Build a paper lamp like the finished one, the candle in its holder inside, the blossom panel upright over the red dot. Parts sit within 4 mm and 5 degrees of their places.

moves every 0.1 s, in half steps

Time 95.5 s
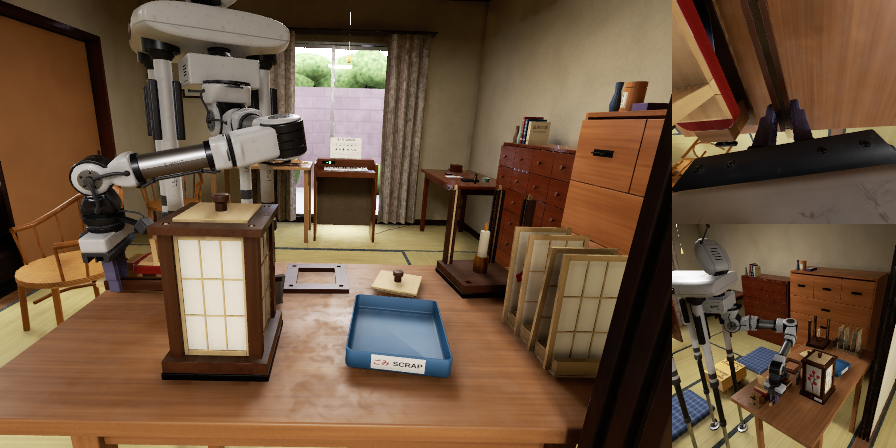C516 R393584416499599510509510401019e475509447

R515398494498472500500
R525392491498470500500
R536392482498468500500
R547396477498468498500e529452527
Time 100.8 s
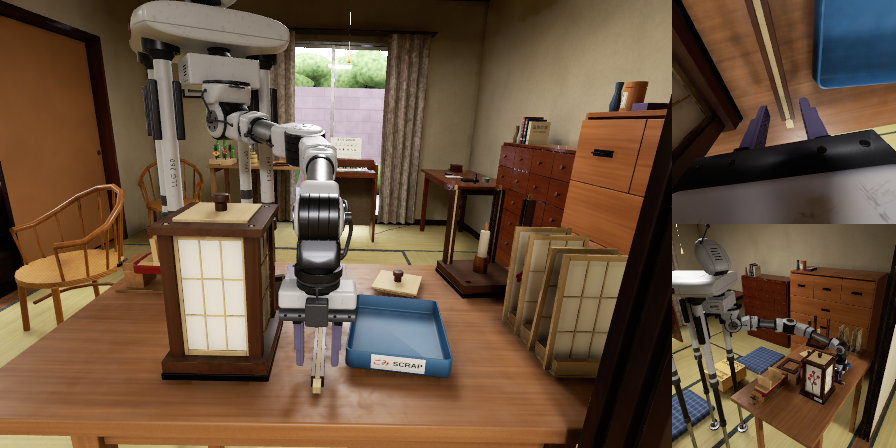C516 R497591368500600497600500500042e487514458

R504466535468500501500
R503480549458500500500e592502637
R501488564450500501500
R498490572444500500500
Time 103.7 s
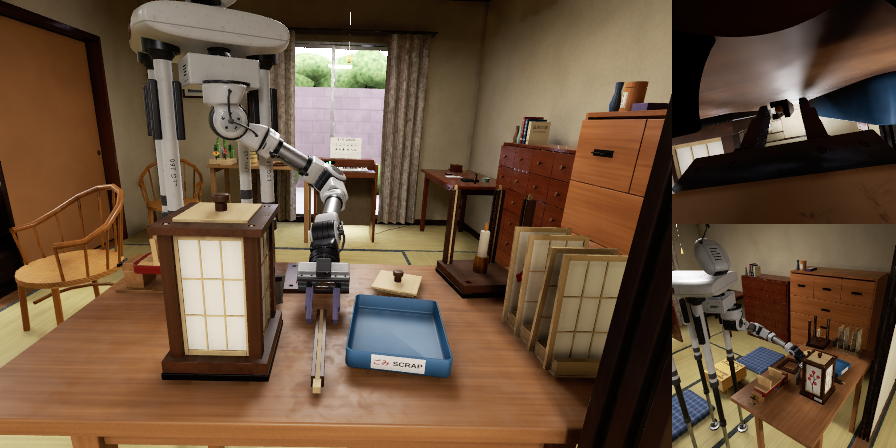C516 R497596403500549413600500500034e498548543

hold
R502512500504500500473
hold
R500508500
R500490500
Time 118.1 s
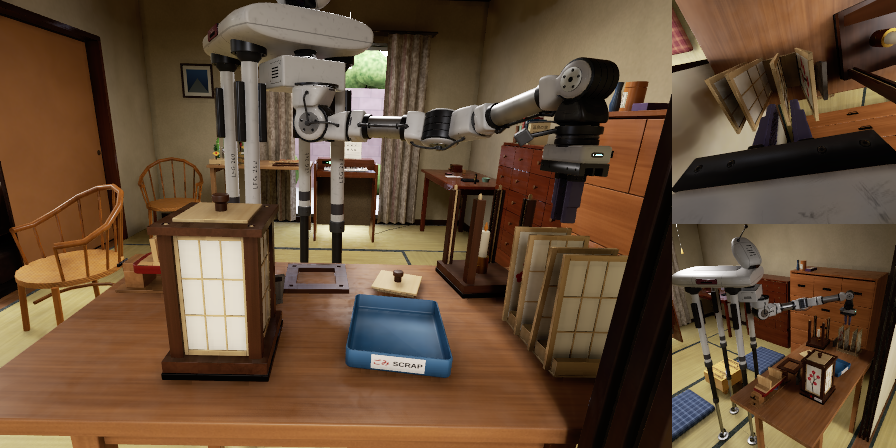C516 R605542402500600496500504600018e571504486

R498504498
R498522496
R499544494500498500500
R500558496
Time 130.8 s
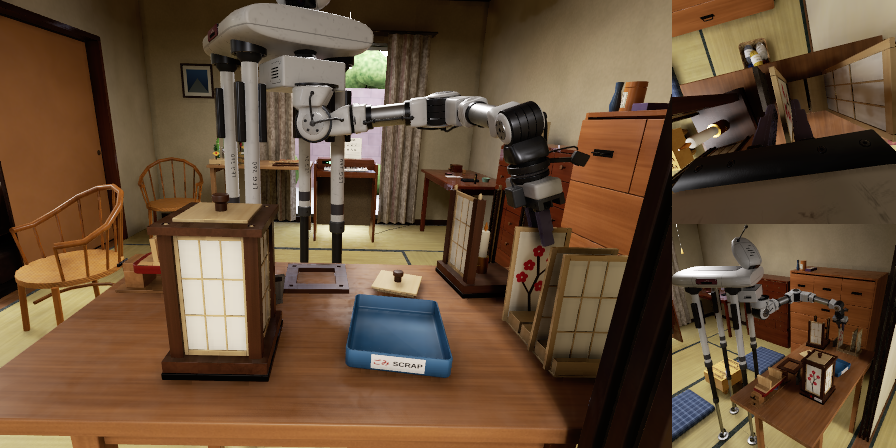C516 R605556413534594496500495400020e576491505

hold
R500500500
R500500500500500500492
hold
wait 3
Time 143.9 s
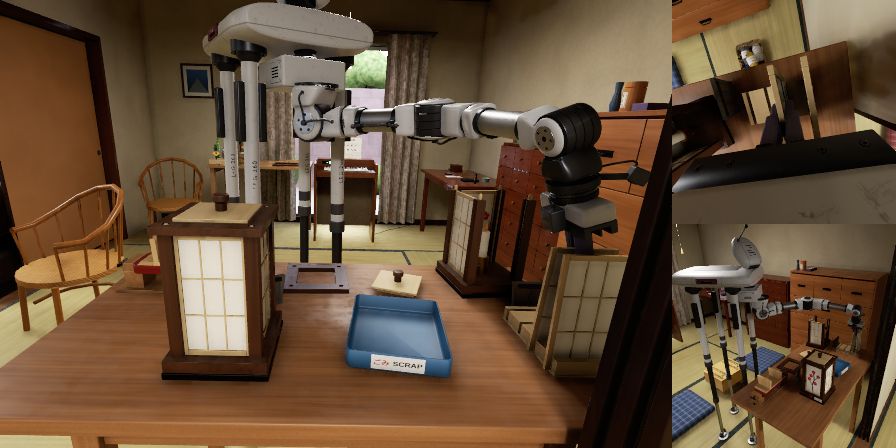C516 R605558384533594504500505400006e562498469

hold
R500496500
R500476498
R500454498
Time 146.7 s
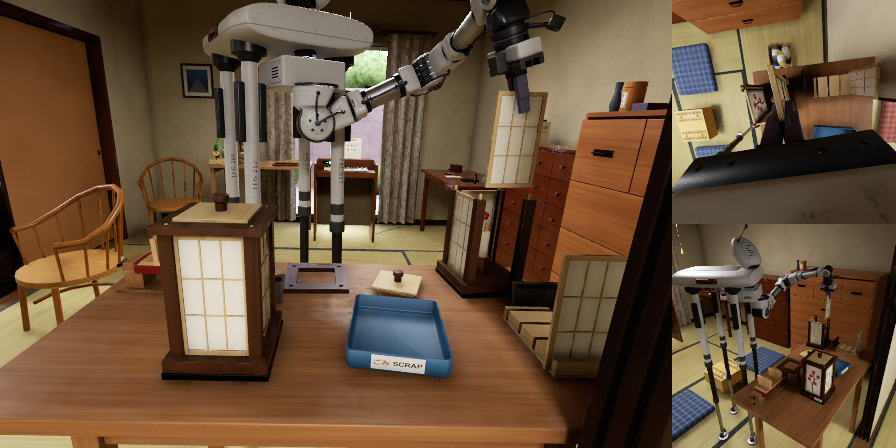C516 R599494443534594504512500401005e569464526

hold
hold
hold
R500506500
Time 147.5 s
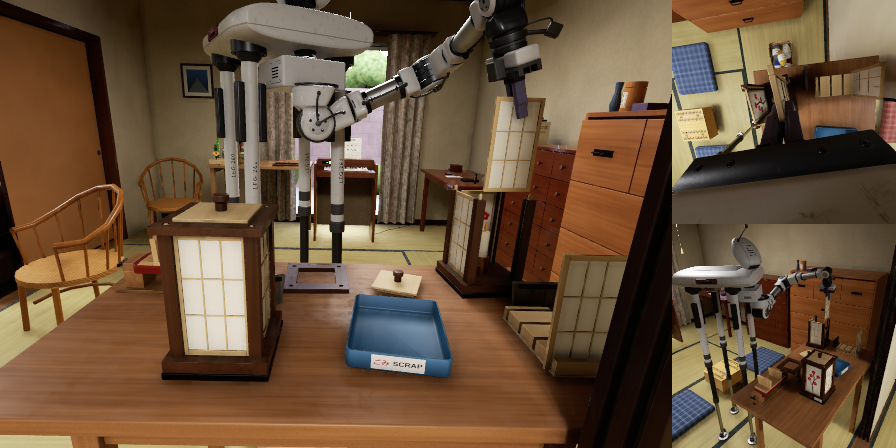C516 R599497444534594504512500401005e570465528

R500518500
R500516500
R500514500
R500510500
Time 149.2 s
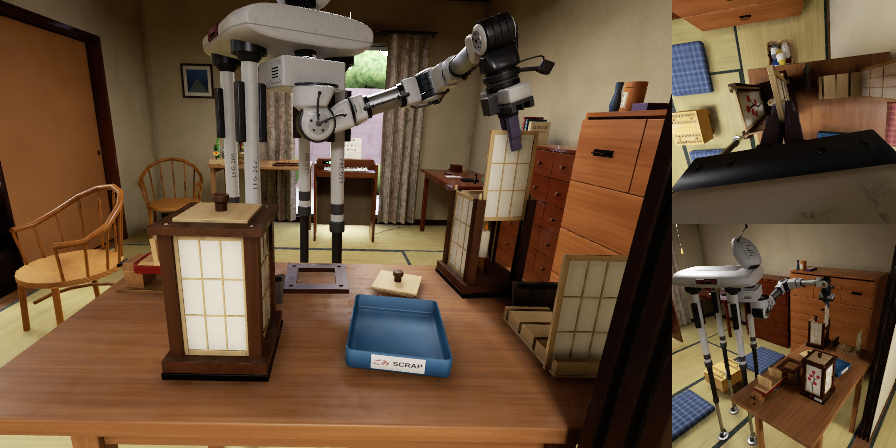C516 R599515444535594503512499401005e572473531

R500574500e512540505
R500574500
R500574500
R500574500
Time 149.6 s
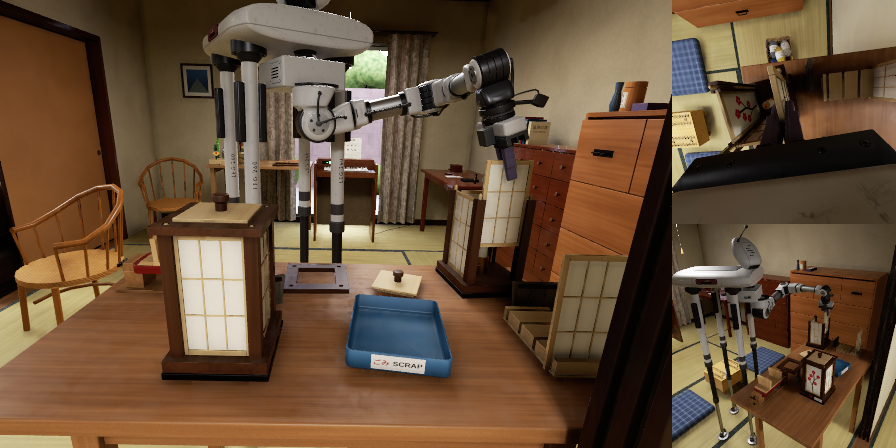C516 R599531444535594503512499401005e574481532

R500574500
R500574500
R500572500
R500568500
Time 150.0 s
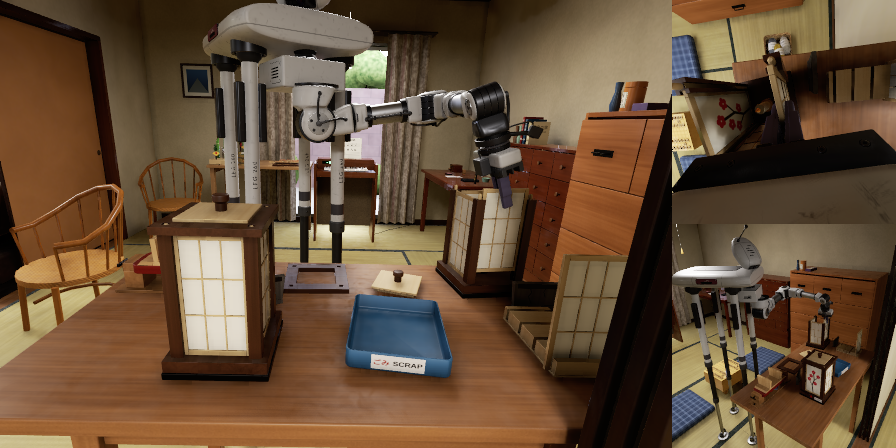C516 R599546444535594503512499401005e576488533

R500548500
R500526500
R500508500
hold
hold
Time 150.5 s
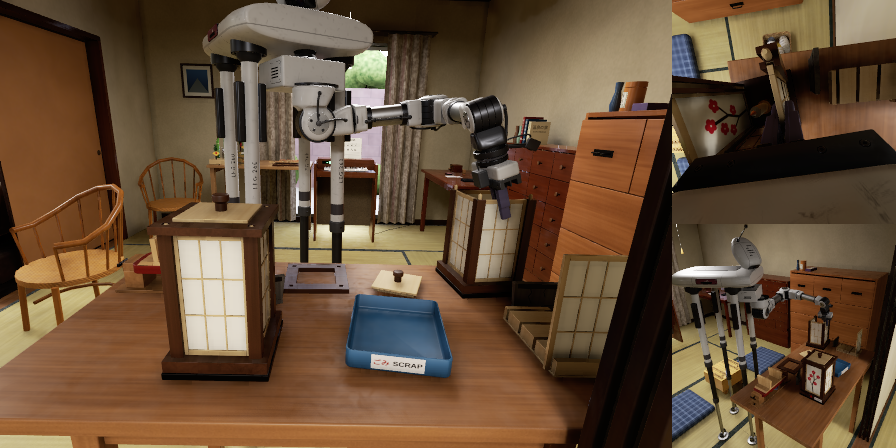C516 R599551444535594503512499401005e576491533

R500504500500500500515
hold
hold
hold
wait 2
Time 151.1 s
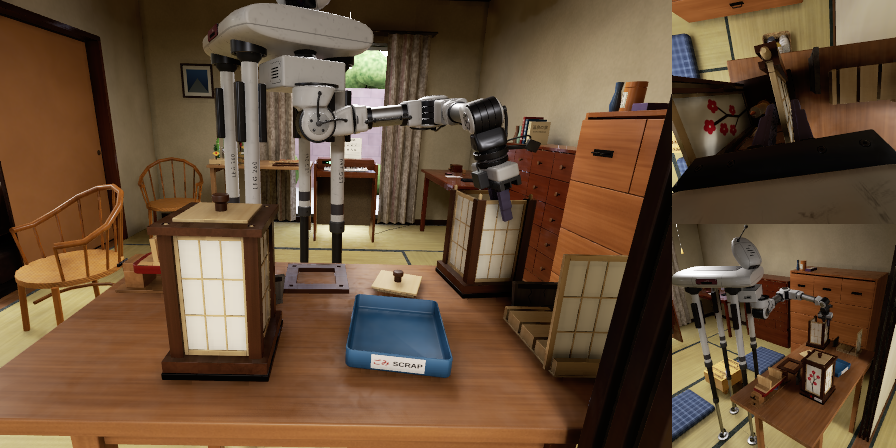C516 R599552444535594503512499401020e576491533

hold
hold
hold
R500476500
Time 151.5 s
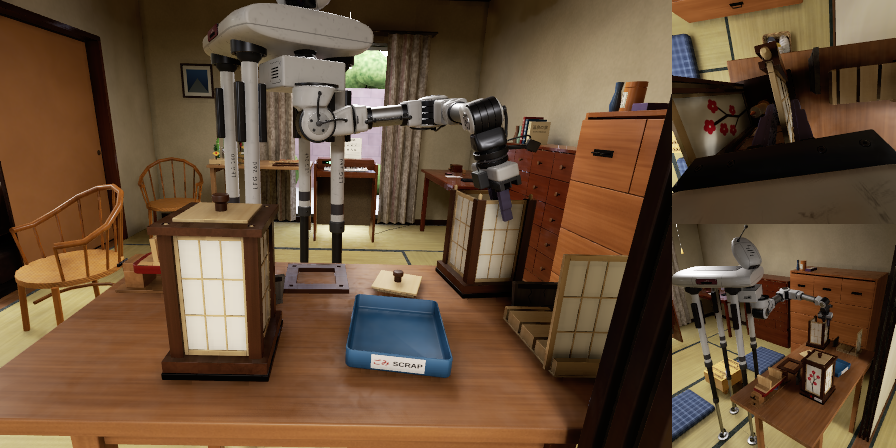C516 R599552444535594503512499401020e576491533

R498450500
R496422500e494464497
R494412497500498502500e495464493
R495432489500484504500
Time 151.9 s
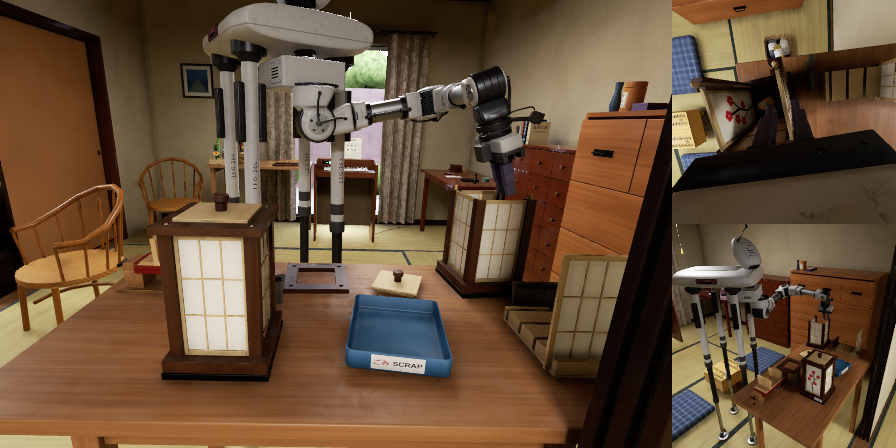C516 R598535444534594503513499401020e575485533

R498466480499470506500
R501490470499456510500
R500496462497446512500e499484434
R499498456495440513500e495478431
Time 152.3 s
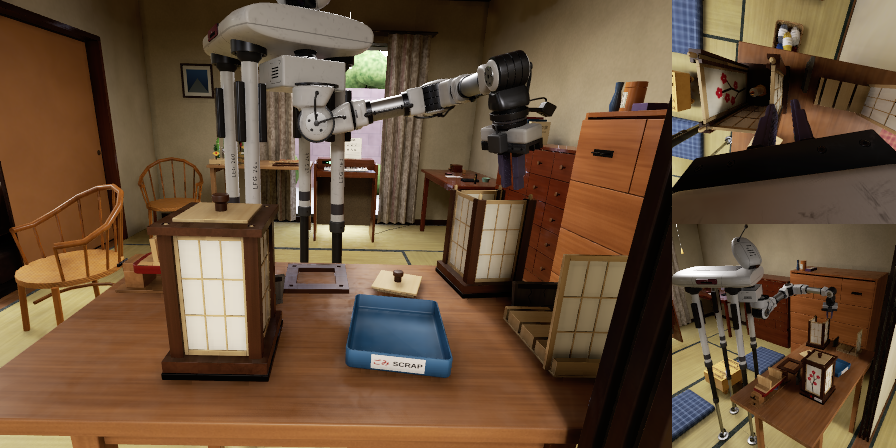C516 R598533437524596512545500411020e575482522

R499498452493438511500
R501502450491436511500
R502504448491436511500
R502504448489436511500
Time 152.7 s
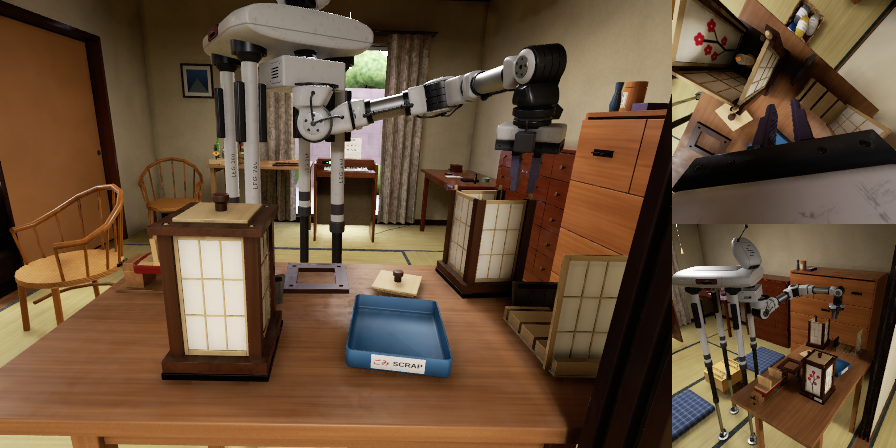C516 R598533426509599514581501441020e575482508

R502504448487436509500
R502504448485436506500
R502504446485436504500
R504504444486436502500
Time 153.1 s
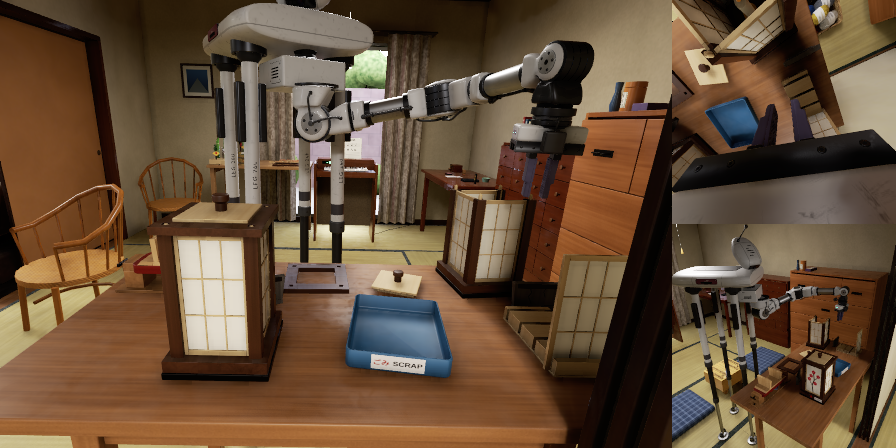C516 R599534415499600506599502483020e573485499

R506506444486436500500
R506506446484436500500
R506506446484436498500
R508506447484436496500
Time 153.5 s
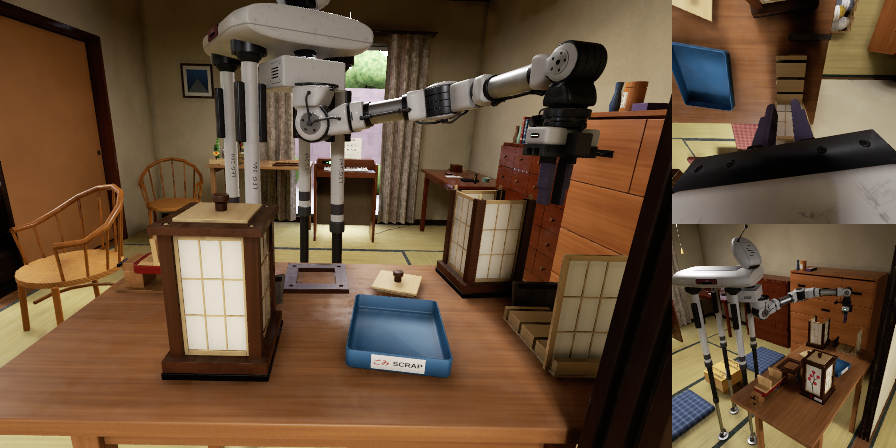C516 R600535404499600495596502529020e572486493

R508506445485436494500
R510506447487434493500
R510506447487434491500
R510508447487436489500
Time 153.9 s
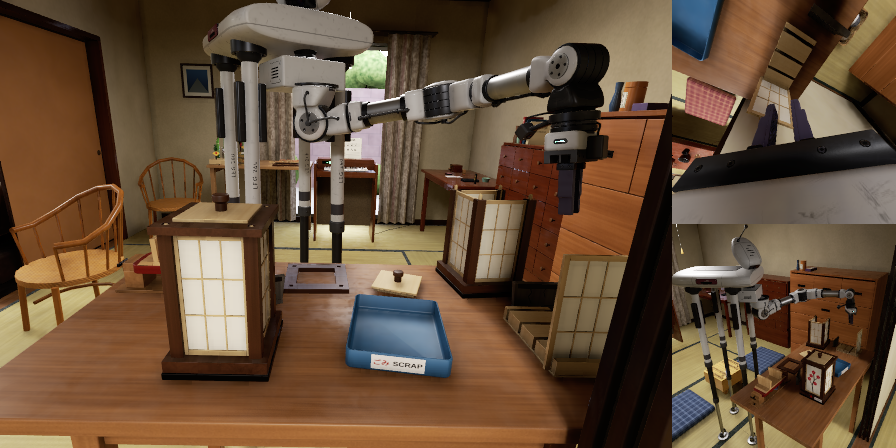C516 R602537392509599487572503570020e570487487

R510508449489436489500
R511510451491436489500
R511510453491436487500
R511512455494438485500
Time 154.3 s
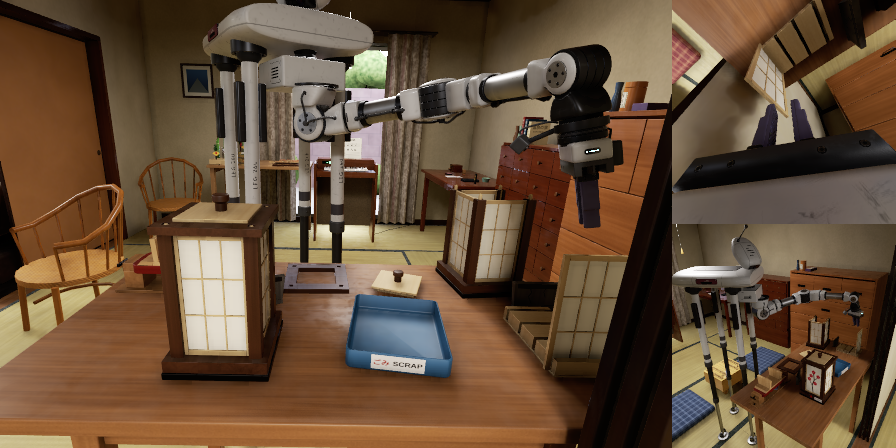C516 R604539382523597488534504594020e565486478

R510512459496442485500
R507516469497450488500
R506516479497458490500
R503510488499476494500
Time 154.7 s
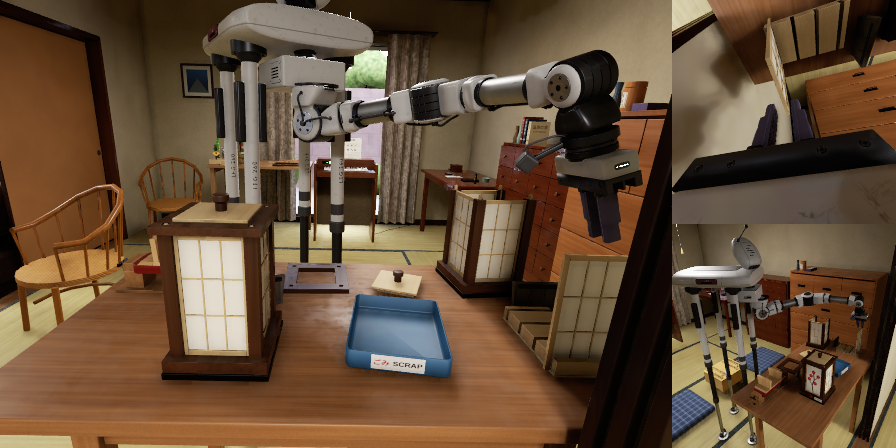C516 R605542376534594496500504600020e558488466

hold
hold
R500500500
R500504500
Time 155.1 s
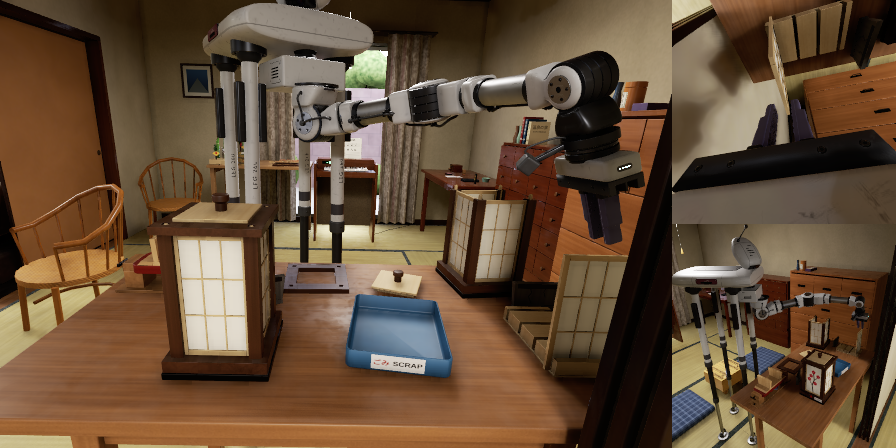C516 R605542376534594496500504600020e557488464

R502526500498500500500
R506548501
R506560499498502500500
R502560496
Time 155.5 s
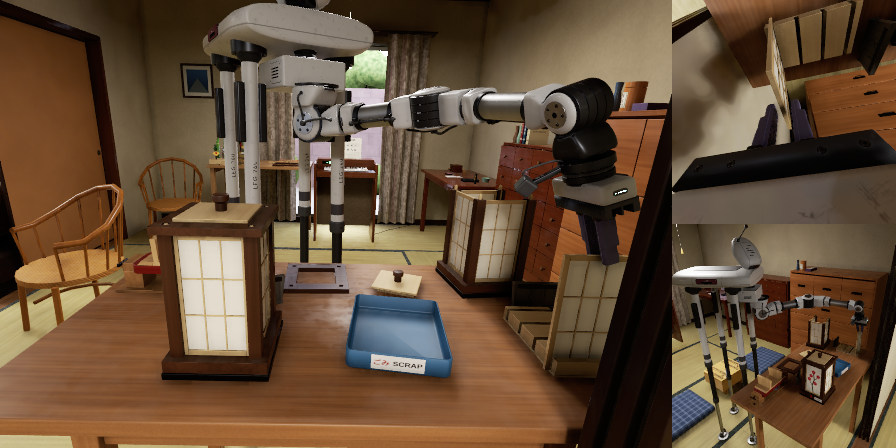C516 R606550376534594495500505600020e558492465

R498548498
R498534498
R500516500
hold
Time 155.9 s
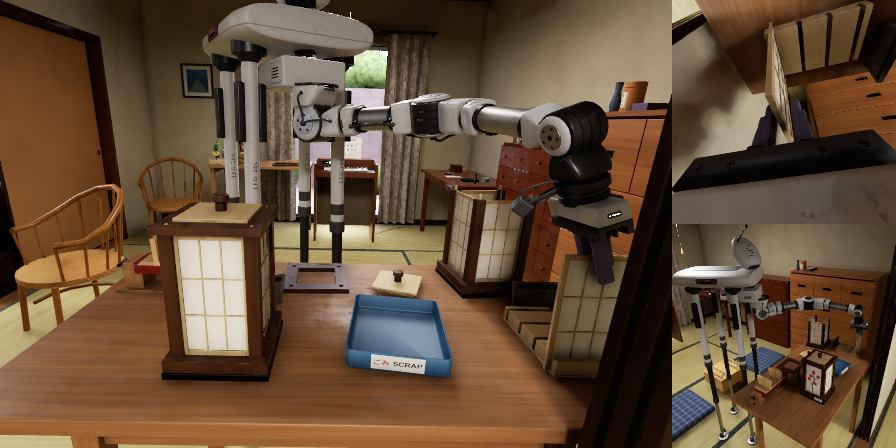C516 R606558375534594495501506600020e558496465

hold
R500500500500500500492
hold
hold
R500500500500500500493
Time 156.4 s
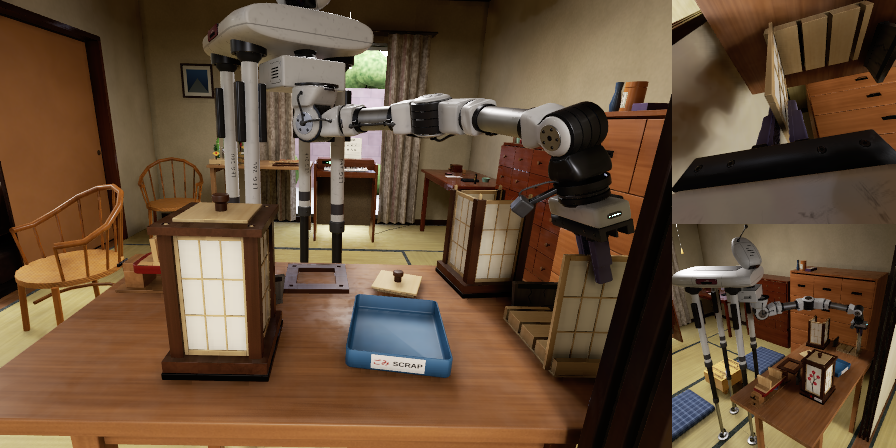C516 R606558375534594495501506600009e558496465

R500500500500500500495
R500500500500500500497
R500500500500500500497
hold
R500496500
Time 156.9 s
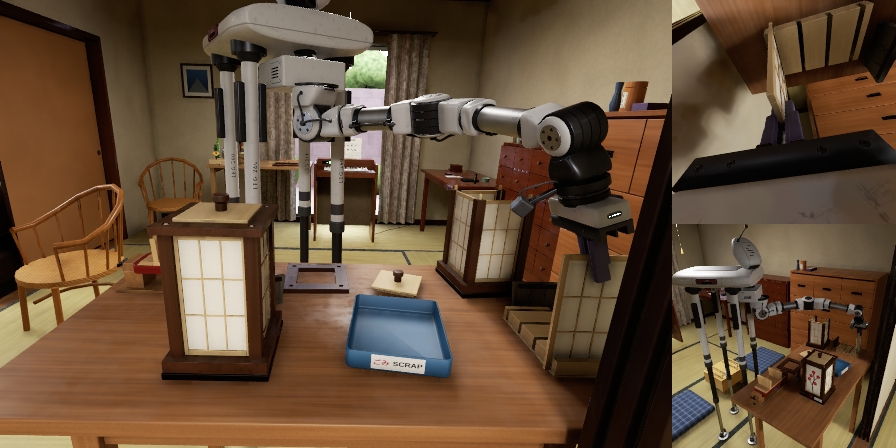C516 R606558375534594495501506600005e558496465

R500476500
R500452502
R500440504
R502442504
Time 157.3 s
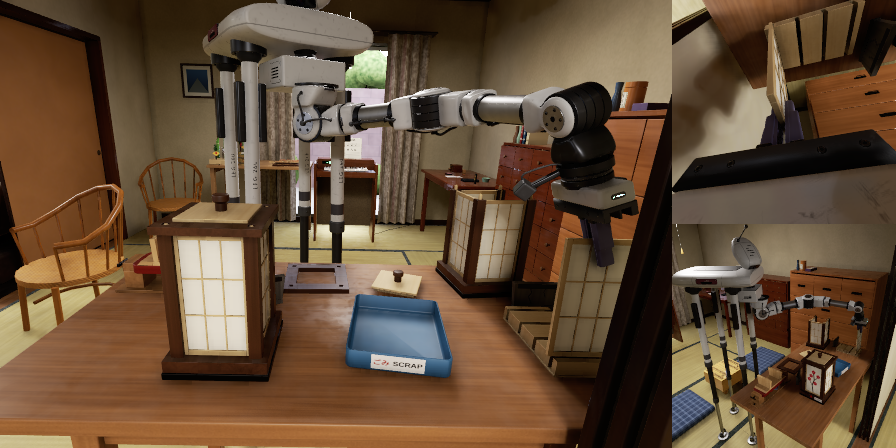C516 R606550376534594495500506600005e558492465

R500464502
hold
hold
hold
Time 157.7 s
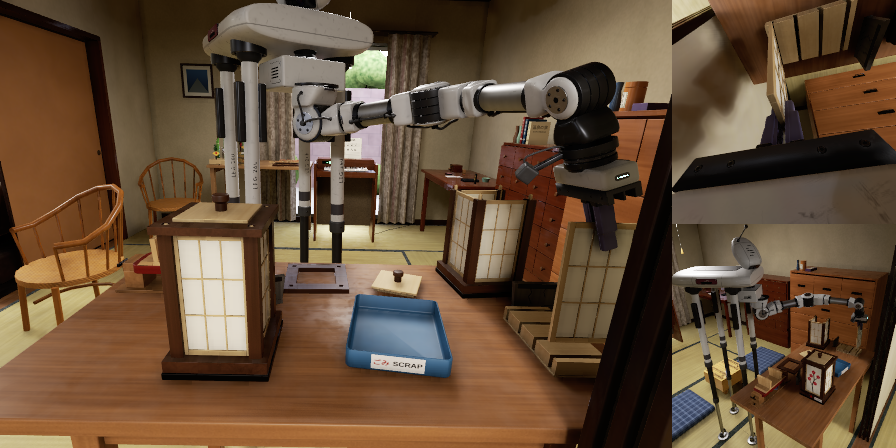C516 R606545376534594495501505600005e558490466

R502468502500512500500
R501432506500524500500
R500408518500532500500
R499408528502536500500
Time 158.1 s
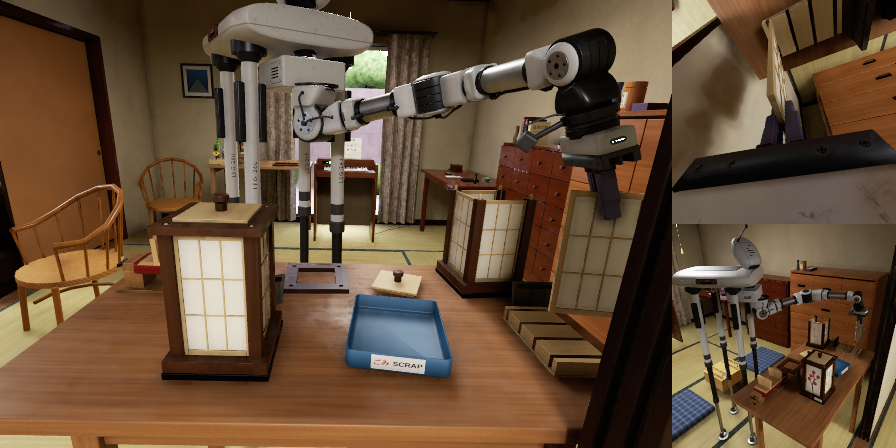C516 R606531378533594489518505598005e560484470

R504410541502538500500
R503414551502538502500
R505422563502538500500
R504428571502538500500
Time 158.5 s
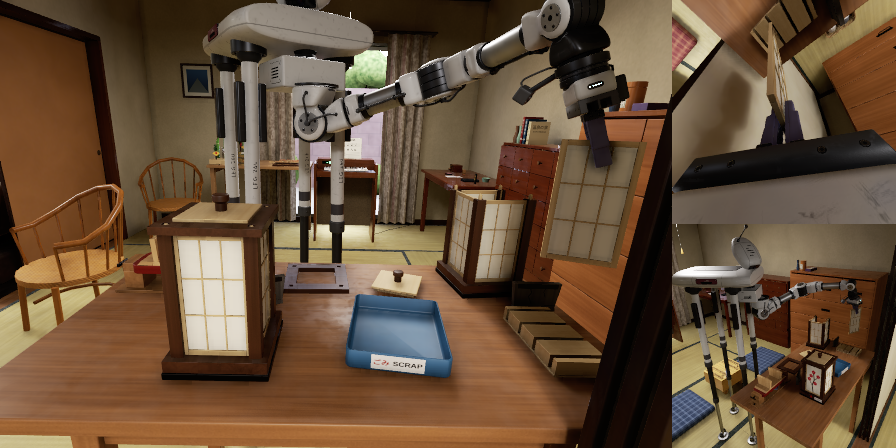C516 R607514390529594481544504590005e566474485

R504438577502538500500
R505444581502538500500
R505452587502538500500
R507456589502538500500
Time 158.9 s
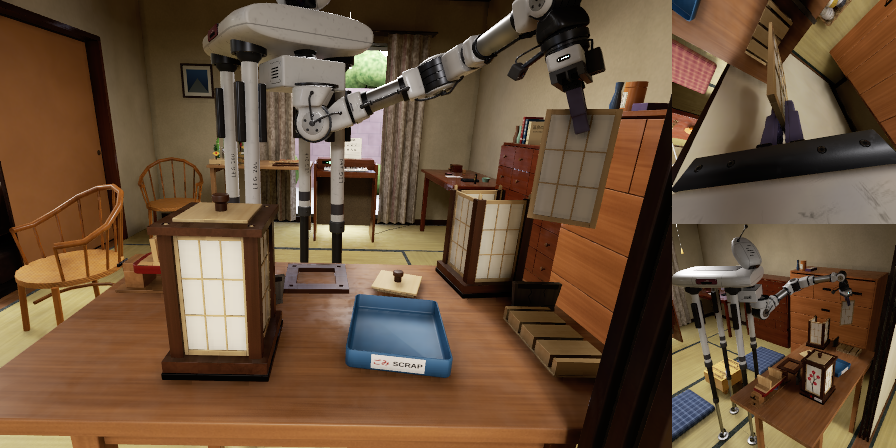C516 R608502407524594475567503574005e570469504

R506462591502538500500e512502592
R506466593502538500500
R506472597502538500500
R506476597502538500500
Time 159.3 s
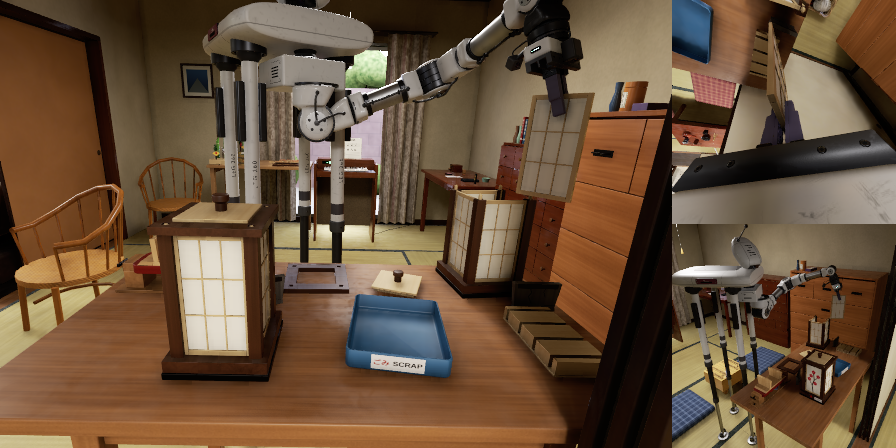C516 R609495427517594470585501553005e572469523

R505482599500538500500
R505486599500538500500
R505490599502538500500
R506496595502536500500
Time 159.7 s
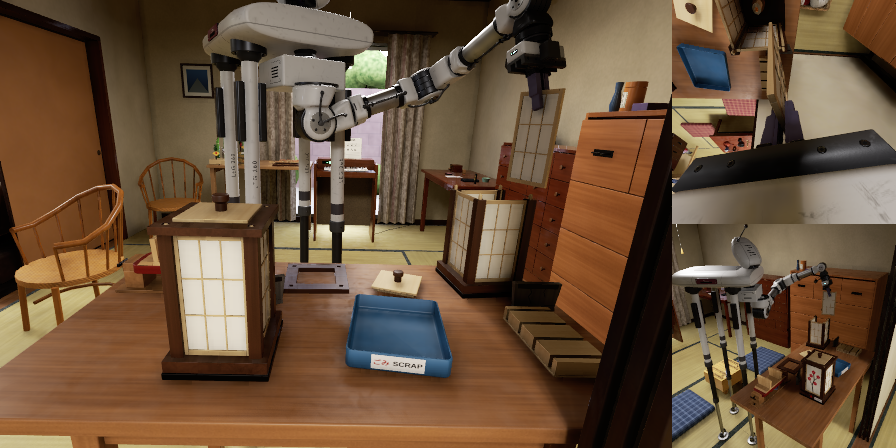C516 R611492448509594467596501527005e570473540

R505506583502532500500
R503514567500526500500
R502512536500516500500
R501504512
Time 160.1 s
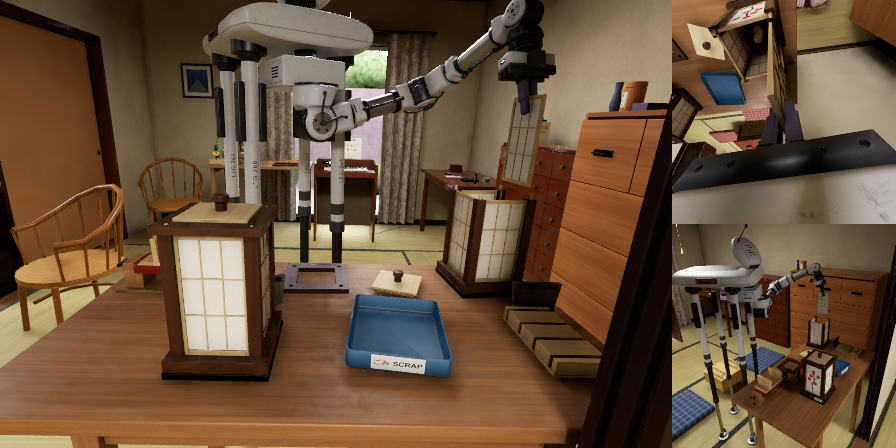C516 R611494459504594466599501512005e569478551

R500500500
hold
R502502500
R502508498
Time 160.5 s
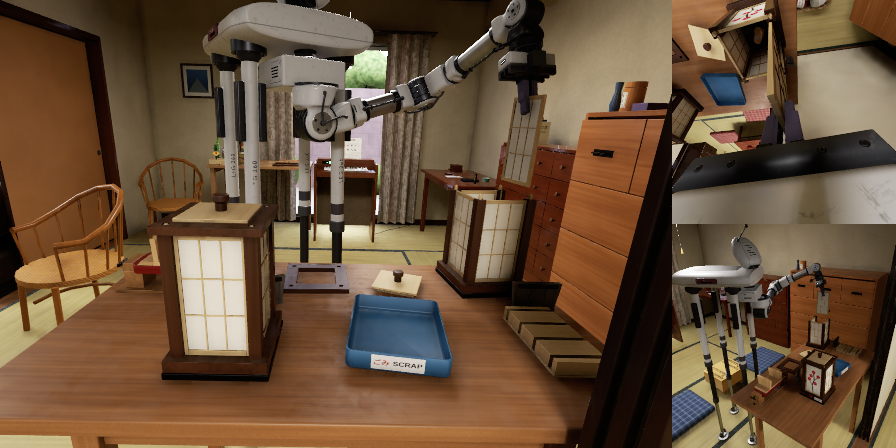C516 R611494459504594466599501512005e569478550

R504518496
R504522496
R502520498
R500516500
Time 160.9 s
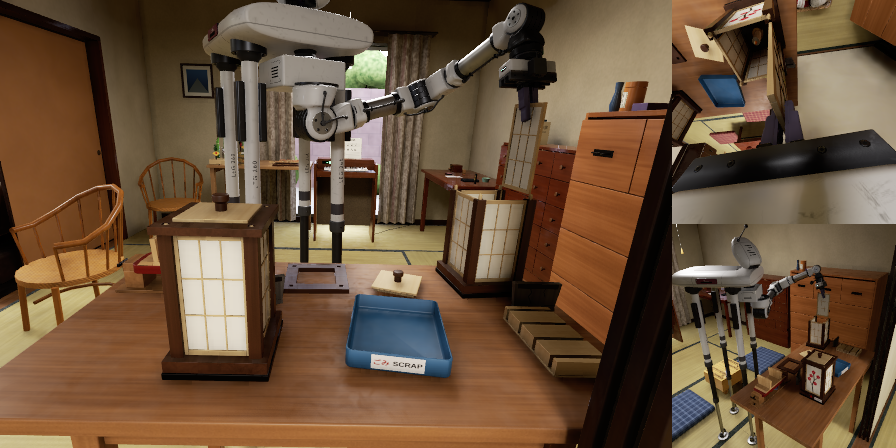C516 R612499458504594466599501512005e569480551

R500512500
R500510500
R500510500
R500512500
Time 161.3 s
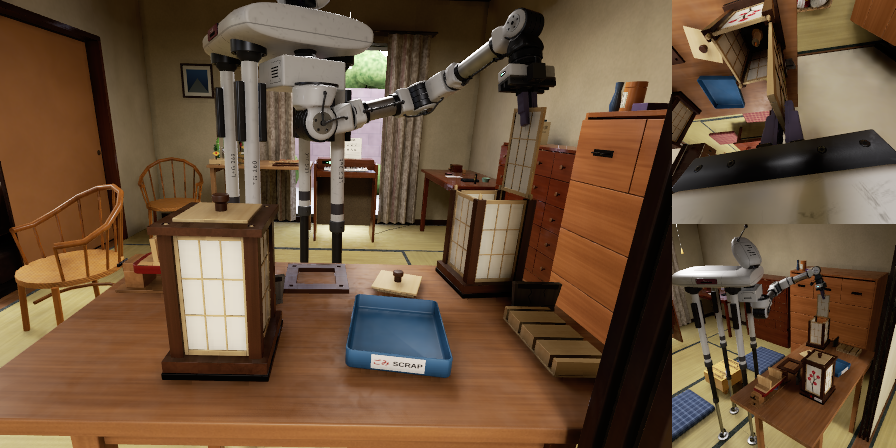C516 R612501458504594466599500512005e570481551

R500512500
R500508500
hold
hold
R500510500
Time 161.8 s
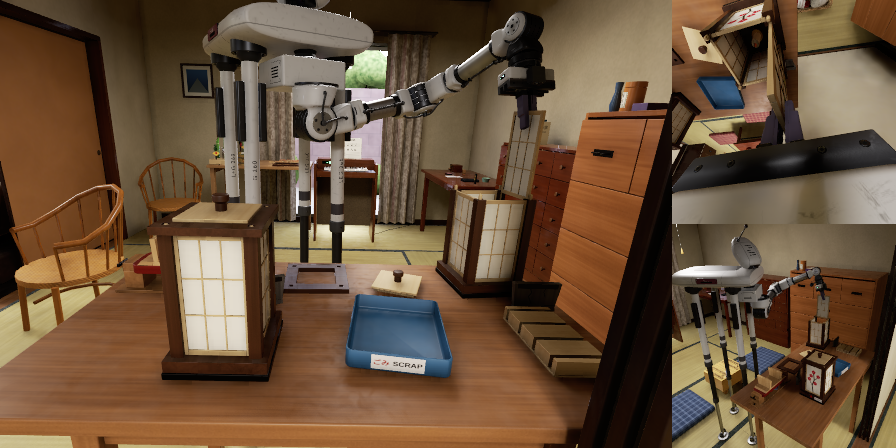C516 R612502458504594466599501512005e570482552

R502522502
R502538502500500502500
R502550500
R500564500
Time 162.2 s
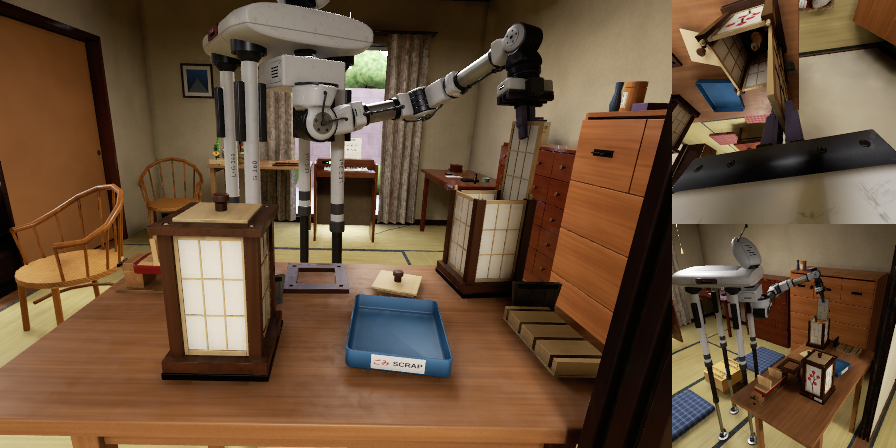C516 R612509459503594466599501512005e570486553

R500572500
R500574500
R500574500
R498574500
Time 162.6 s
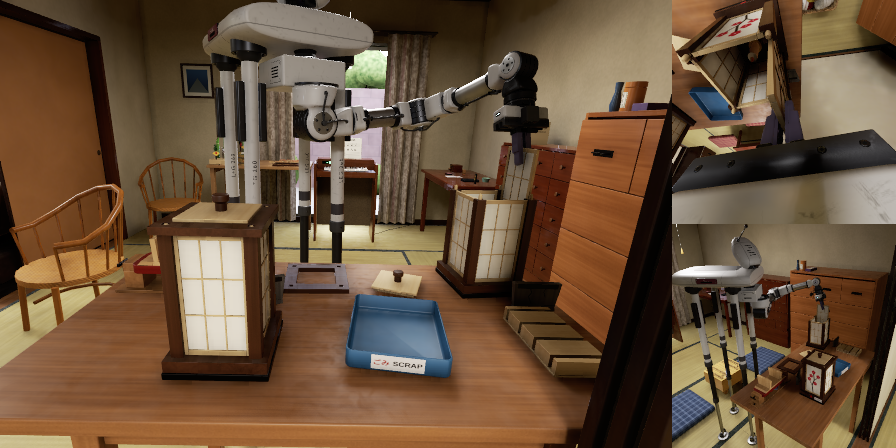C516 R612525459503594466599501512005e570494556

R500572500
R500572500
R500574502
R498574500
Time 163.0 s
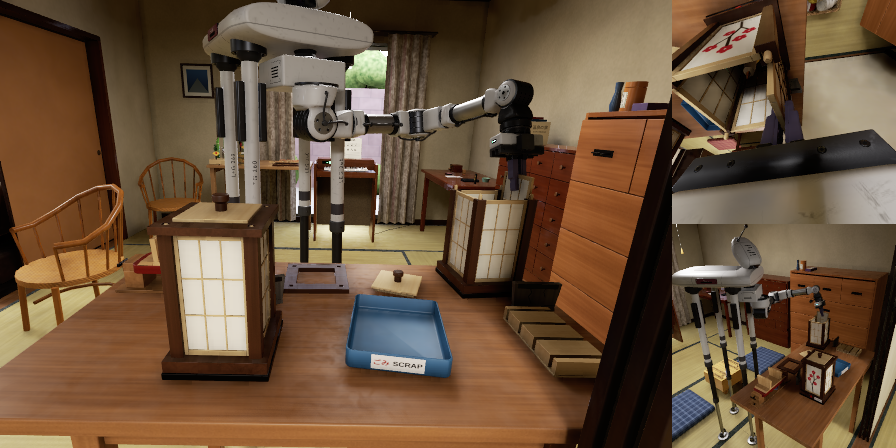C516 R612540458503594466599501512005e570502558

R498570500
R500550500
R500524502
R500508502
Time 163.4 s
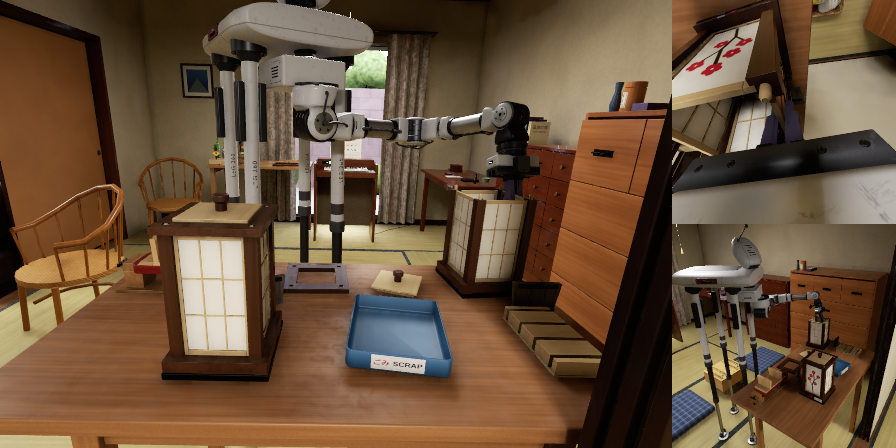C516 R612550458503594466599501512005e569507559

hold
hold
R500502500500500500515
hold
hold
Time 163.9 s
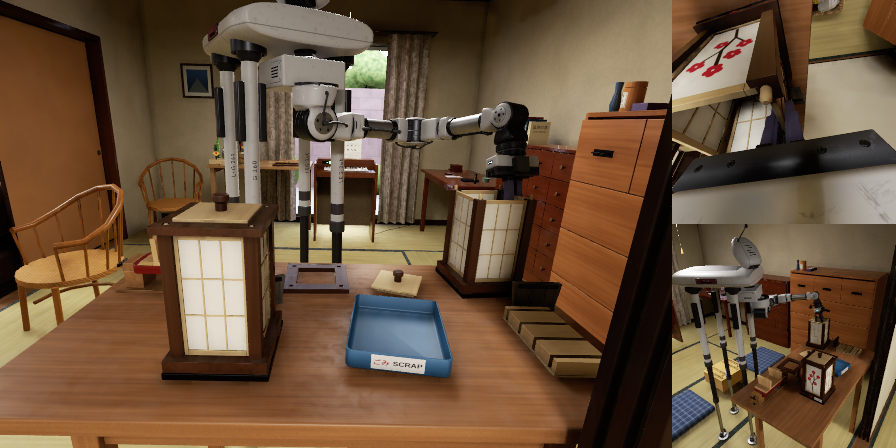C516 R612551459503594465599501512012e569507559

hold
hold
hold
hold
R500476500
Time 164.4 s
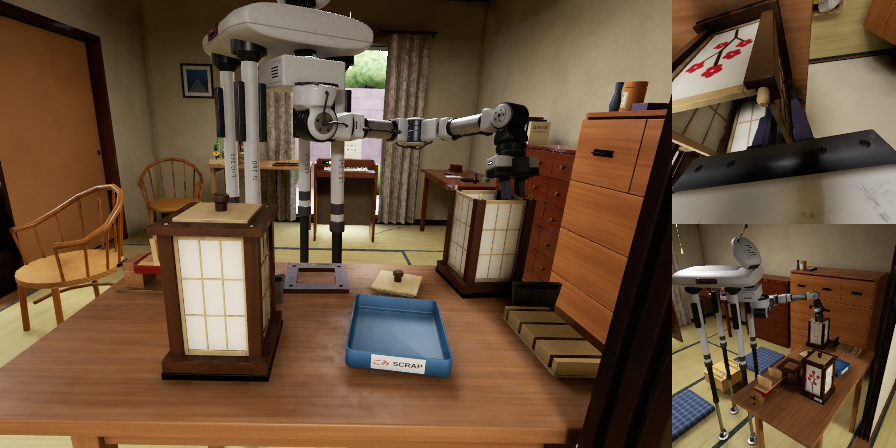C516 R612551459503594465599501512020e569508559

R500450500
R500424504
R493416509502502500500
R457436503504514500500e498470504
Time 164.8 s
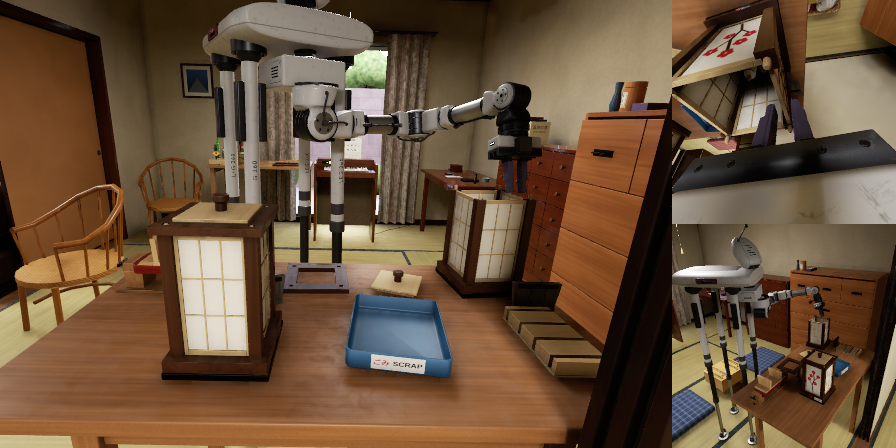C516 R611537460503594466599501512020e569500559

R418466491506528501500e498486504
R395490483508534501500e500496500
R391500480508536499500
R389508482508538499500
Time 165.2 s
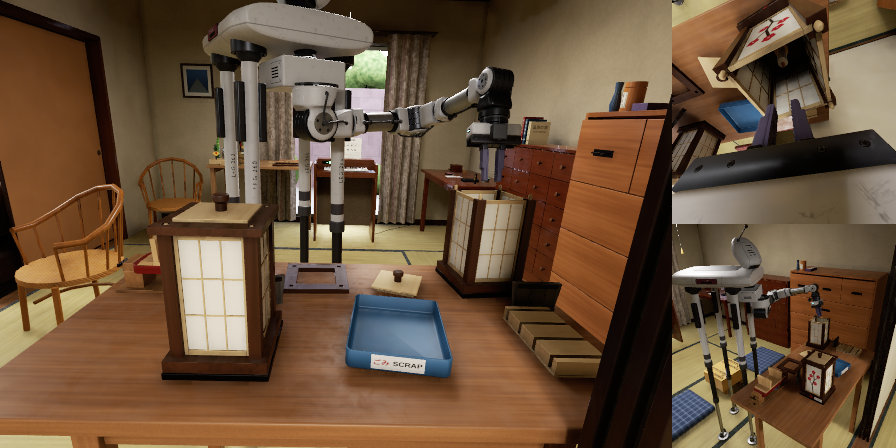C516 R592533457497596471599500490020e569498559

R389512482508538499500
R389514482508536499500
R391516482508536499504
R391520482506536499500
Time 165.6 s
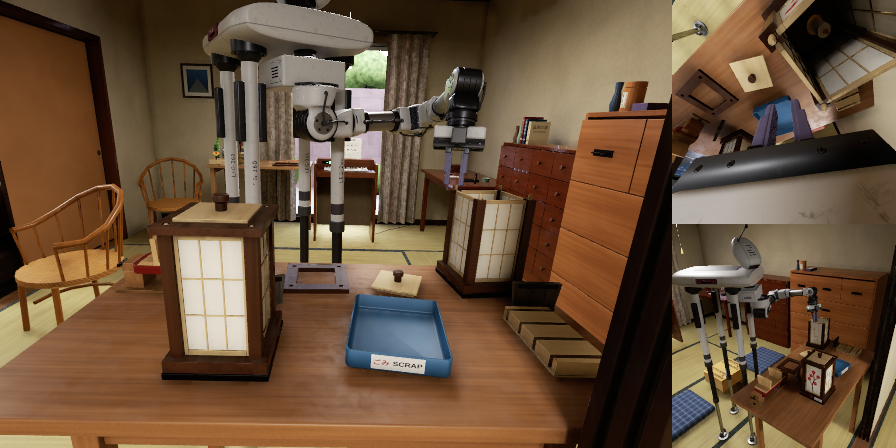C516 R569536454491597478593500464020e571497555

R393522483506536499509
R393524481506536499500
R395526481506536497504
R397530483506536497500
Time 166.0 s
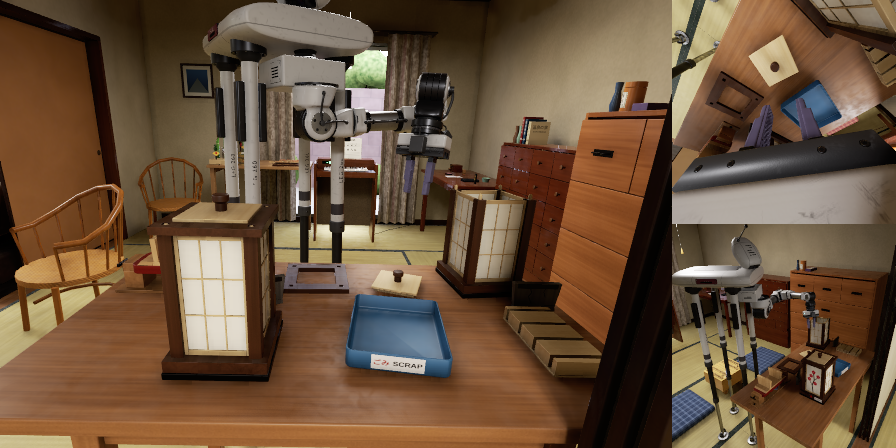C516 R546541450489598485581500441033e574497546

R397534483507536495505
R399538483505536494500
R401542483505536494504
R405546484505536494500
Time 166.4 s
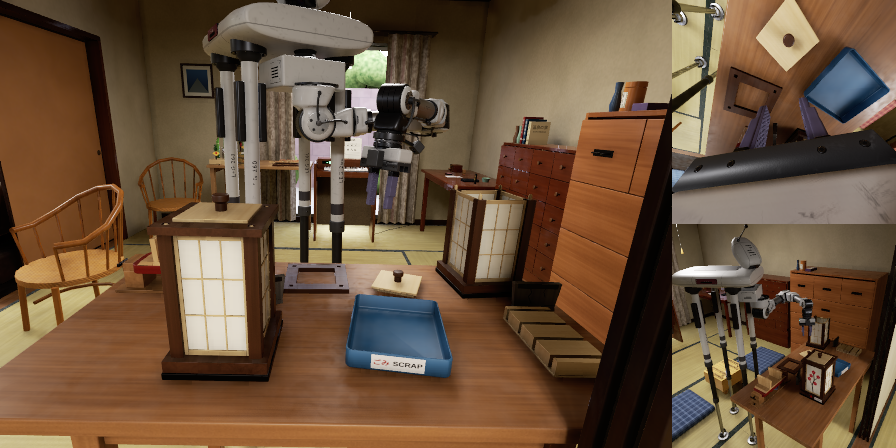C516 R525548447490599492562500422042e577496529

R407552484505536494505e505516398
R411560482505536494500
R415566483503536494504
R423574486503536494500
